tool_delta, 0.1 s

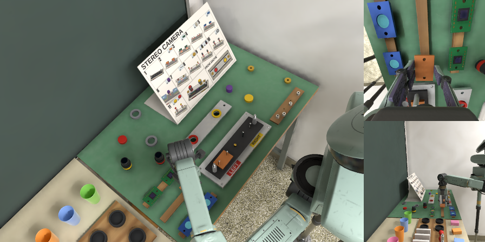R -103 1133 462, 0 100 0, -71 0 70, 43. Base. Camera 2007, -10 84 54, 99 11 0

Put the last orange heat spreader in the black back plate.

R483500466500501499491 B500500500
